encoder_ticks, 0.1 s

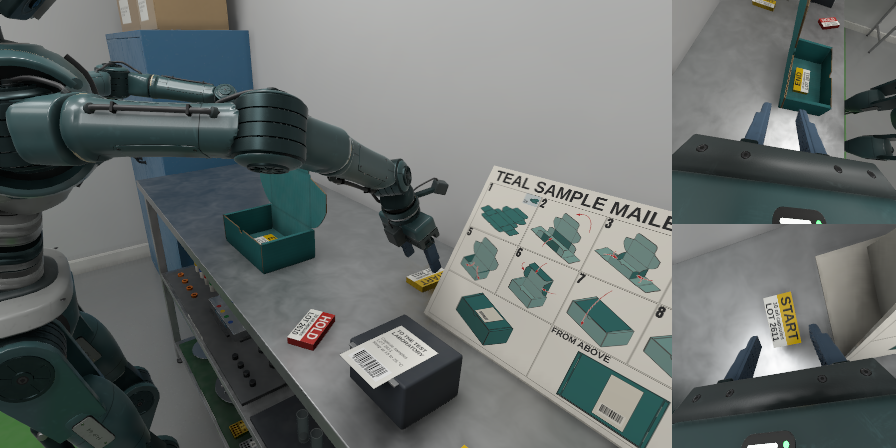R joints 92 43 -119 68 -93 41 -147, 645 -344 68, 45 -1 -89, -3 -100 0, 68. L joints 91 54 -101 83 140 -61 -77, 523 192 188, 2 -74 -67, -100 -3 0, 36. Torso joints 464. Base. Camera 78 -884 474, 51 76 -40, 83 -56 -1
3092,2534,695,2820,989,2517,378,68,3087,2665,896,2988,3635,1352,1172,36,464,0,0,2048

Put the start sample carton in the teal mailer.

3093,2534,694,2823,985,2516,384,68,3086,2663,896,2986,3636,1351,1171,36,464,0,0,2048
